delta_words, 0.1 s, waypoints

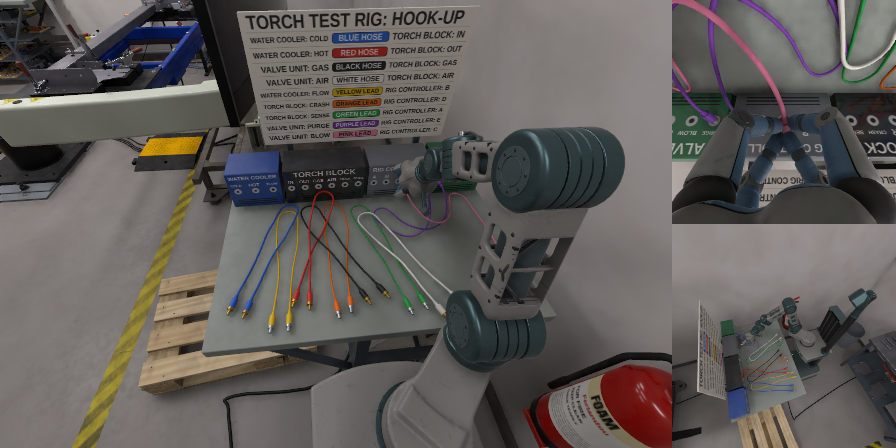R 216 571 671, -7 76 64, -76 -46 46, 5, tips 0 -16 154, 20 0 156, 0 9 151, -10 0 152. Base. Head -6 49. Camera 688, 0 75 66, 100 0 0

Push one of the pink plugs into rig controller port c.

R left 1 down 29 away 24 tipaway 0 close 5t500522486i460500469m500472478r529500476 B500500500 E500500
